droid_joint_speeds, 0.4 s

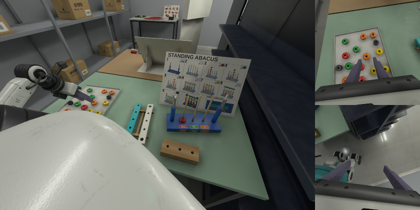R joints -15 100 58 129 -53 115 -127, 251 -340 287, 0 0 -100, 0 -100 0, 128. L joints 126 147 -99 113 -111 82 -4, 180 675 76, 43 26 -87, 53 -85 1, 45. Torso joints 340. Base. Head 46 44. Camera 127 59 493, 50 52 -69, 72 -70 0

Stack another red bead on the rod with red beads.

[0.00, 0.00, 0.00, 0.00, 0.00, 0.00, 0.00, 0.00, -0.28, -0.01, 0.01, -0.27, 0.22, -0.30, -0.22, 0.65, 0.000, 0.000, 0.000, 0.000, 0.00, 0.00]
